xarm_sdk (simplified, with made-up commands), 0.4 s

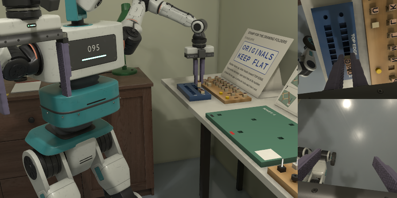R 417 -344 287, 0 0 -100, 0 -100 0, 128. L 159 582 68, 0 0 -100, 57 82 0, 16. Base. Camera 1031 -629 500, -67 67 -33, 71 70 -3
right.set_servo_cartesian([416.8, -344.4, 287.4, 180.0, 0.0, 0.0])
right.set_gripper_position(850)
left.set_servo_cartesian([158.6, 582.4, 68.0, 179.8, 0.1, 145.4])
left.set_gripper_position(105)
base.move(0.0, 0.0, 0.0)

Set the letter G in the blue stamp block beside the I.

right.set_servo_cartesian([416.8, -344.5, 287.4, 180.0, 0.0, 0.0])
left.set_servo_cartesian([158.1, 583.0, 61.9, 179.7, 0.0, 145.4])
left.set_gripper_position(0)
base.move(0.0, -0.1, 0.0)
